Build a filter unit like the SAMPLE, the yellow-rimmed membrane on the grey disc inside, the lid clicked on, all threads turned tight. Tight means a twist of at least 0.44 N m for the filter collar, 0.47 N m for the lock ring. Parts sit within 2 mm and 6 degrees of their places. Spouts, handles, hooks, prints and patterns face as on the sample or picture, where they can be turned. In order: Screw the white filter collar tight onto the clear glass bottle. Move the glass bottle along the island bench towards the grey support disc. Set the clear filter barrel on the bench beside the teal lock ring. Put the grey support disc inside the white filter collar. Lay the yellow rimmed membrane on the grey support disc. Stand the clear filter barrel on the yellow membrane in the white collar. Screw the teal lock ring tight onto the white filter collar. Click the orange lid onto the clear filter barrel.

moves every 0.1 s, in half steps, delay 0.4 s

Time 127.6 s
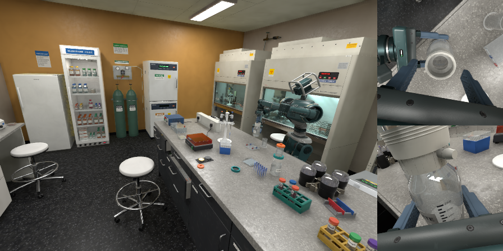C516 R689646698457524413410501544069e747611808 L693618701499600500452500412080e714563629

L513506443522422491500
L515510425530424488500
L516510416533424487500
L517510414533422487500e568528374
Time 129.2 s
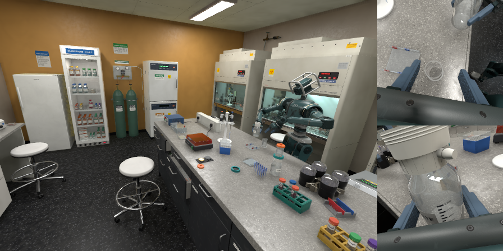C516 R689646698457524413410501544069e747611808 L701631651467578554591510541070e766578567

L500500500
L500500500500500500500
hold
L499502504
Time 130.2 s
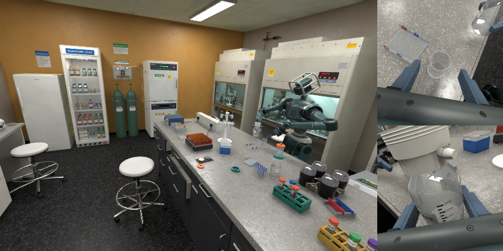C516 R689646698457524413410500544069e747611808 L699640649456573552577500564070e772580565

L491536512
L493532508
L496520505
hold
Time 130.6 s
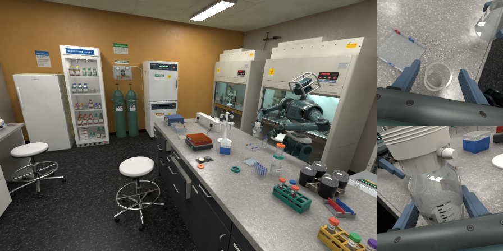C516 R688646698457524413410501544069e747611808 L694647655456573552577500564070e761583569

hold
L500498500500500500472
hold
hold
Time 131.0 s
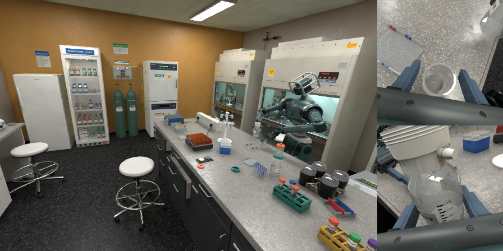C516 R688646698457524413410501544069e747611808 L693653657456573552577500564070e757586570

hold
hold
hold
hold
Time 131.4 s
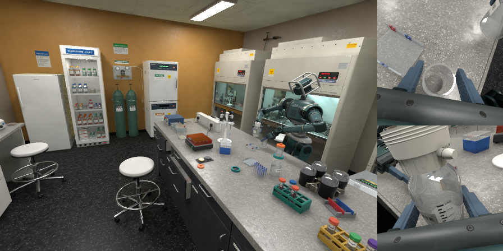C516 R688646698457524413410501544069e747611808 L693653657456573552577500564055e757586570

L501500498500500500493
L501500498500500500504
hold
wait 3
L497482501
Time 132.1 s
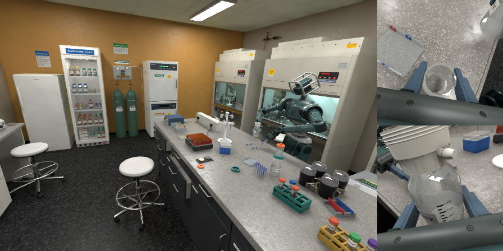C516 R688646698457524413410501544069e747611808 L693652657456573552577500564046e757586570

L494460500
L484436498
L475422499
L470414500
L466412500500498500500
L466412500e485472505
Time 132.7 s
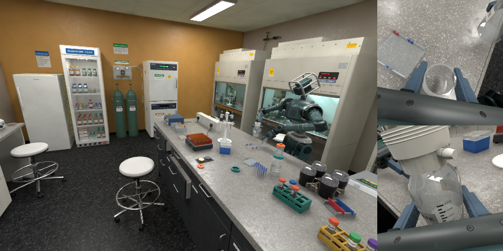C516 R688646698457524413410501544069e747611808 L692647656456573552576500564046e758584570

L468416499e489470507
L475432497
L483452500
L491474501
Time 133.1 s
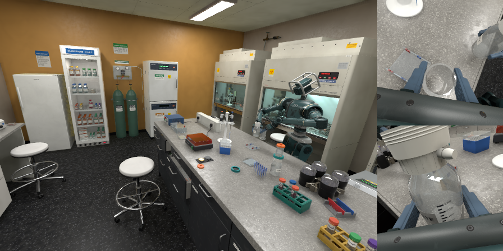C516 R688646698457524413410501544069e747611808 L685628656456573552576500565046e757579570

hold
hold
hold
hold
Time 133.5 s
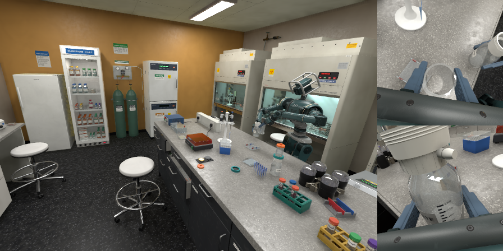C516 R688646698457524413410501544069e747611808 L680615656456573552576500565046e754574571

hold
B500498498
B502494494
B504490488
B506486483
B507483479
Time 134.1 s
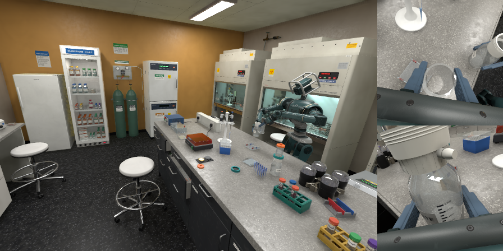C516 R688646698457524413410501544069e747611808 L680615656456573552576500565046e754574571

B509479476
B510476472
B511473467
B512470464
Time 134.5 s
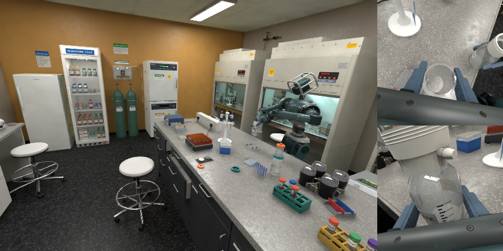C516 R687646708454524415412501548069e749611814 L677615666458573554579500562046e749574577

B513467461
B513466459
B514464457
B515463456
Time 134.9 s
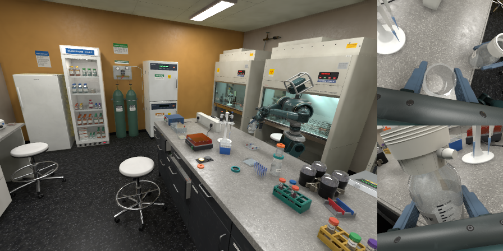C516 R684646729446524419417501556069e755611829 L670615689463573557584500554046e735574592

B515462455
B515462454
B515461454
B514462455
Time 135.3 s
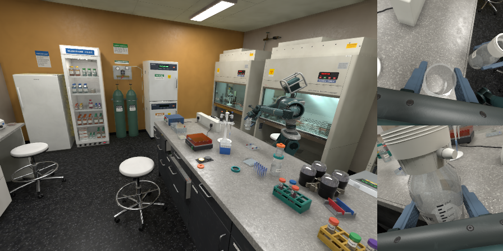C516 R684646764435524428426500567069e770611854 L664615726472573562591500541046e712574624

B514463456
B514464457
B514466459
B513467461
